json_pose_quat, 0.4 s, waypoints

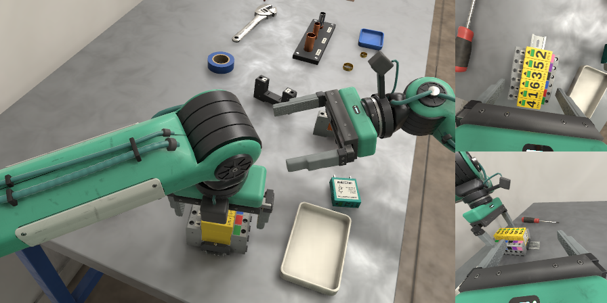R 520 336 113, -39 89 -25, 92 40 0, 110. L 382 396 57, 20 3 -98, 17 -99 0, 110. Camera 74 300 544, 65 19 -74, 32 -95 4
{"right": {"position": [0.520, 0.336, 0.113], "rotation": [0.514, -0.431, -0.661, -0.337], "gripper": 0.110}, "left": {"position": [0.382, 0.396, 0.057], "rotation": [0.008, -0.991, -0.085, -0.101], "gripper": 0.110}}

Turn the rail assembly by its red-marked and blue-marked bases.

{"left": {"position": [0.382, 0.396, 0.046], "rotation": [0.007, -0.992, -0.081, -0.101]}}
